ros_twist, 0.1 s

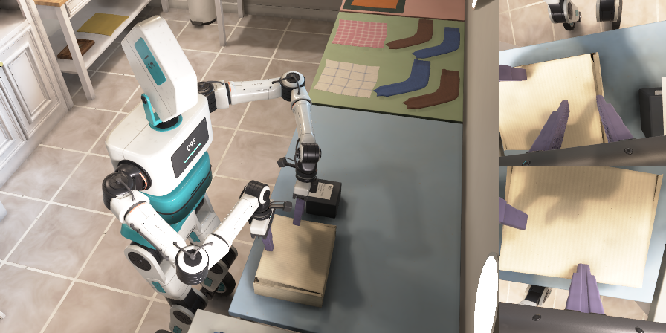R 411 -31 100, 10 2 -99, 18 -98 0, 0. L 456 111 121, -6 -20 -98, -19 96 -19, 50. Base. Camera 890 -931 1452, -36 62 -69, 89 44 -7

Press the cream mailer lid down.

right_twist: {linear: {x: -0.004, y: 0.005, z: -0.039}, angular: {x: 0.00, y: 0.00, z: 0.00}}
right_gripper: {position: 0.000}
left_twist: {linear: {x: -0.019, y: 0.050, z: 0.062}, angular: {x: -0.28, y: -0.22, z: 0.28}}
left_gripper: {position: 0.042}
cmd_vel: {linear: {x: 0.000, y: 0.000}, angular: {z: 0.00}}
